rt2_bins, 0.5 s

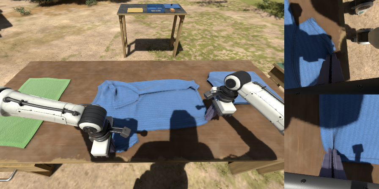R 472 -342 816, 0 0 -100, 100 1 0, 2. L 317 132 817, 1 -1 -100, -100 -1 -1, 3. Base. Head 0 49. Camera 148 0 1366, 66 0 -75, 0 -100 0

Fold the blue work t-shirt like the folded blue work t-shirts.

0 132 128 145 128 128 128 255 136 128 161 129 129 128 253 128 128 128 128 128
